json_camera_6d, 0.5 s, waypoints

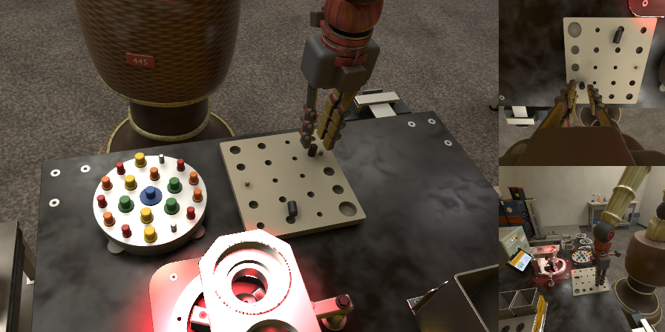R 112 -52 691, -8 64 76, -95 19 -26, 24. Base. Camera 547, 8 -64 -76
{"arm": {"position": [0.112, -0.052, 0.691], "rotation": [0.309, 0.743, -0.594, -0.948, 0.189, -0.257], "gripper": 0.024}, "base": [0.000, 0.000, 0.000]}

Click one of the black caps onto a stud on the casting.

{"arm": {"position": [0.111, -0.042, 0.700], "rotation": [0.311, 0.740, -0.596, -0.947, 0.186, -0.263], "gripper": 0.024}, "base": [0.000, 0.000, 0.000]}
